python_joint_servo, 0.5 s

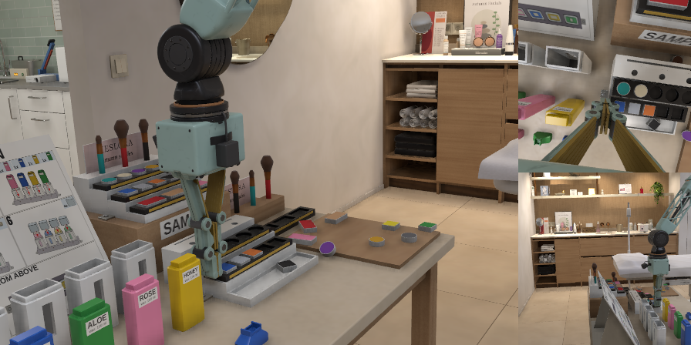R joints -7 34 110 0 36 6, 737 86 64, 0 0 -100, 1 -100 0, 0. Torso joints 36. Camera 93 798 455, 58 -77 -25, -81 -59 -5
arm.servo_j([-0.120, 0.591, 1.927, 0.004, 0.621, 0.108])
arm.gripper.move(0.000)
torso.move(0.036)

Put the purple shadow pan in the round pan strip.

arm.servo_j([-0.109, 0.540, 1.959, -0.281, 0.691, -0.101])
arm.gripper.move(0.037)
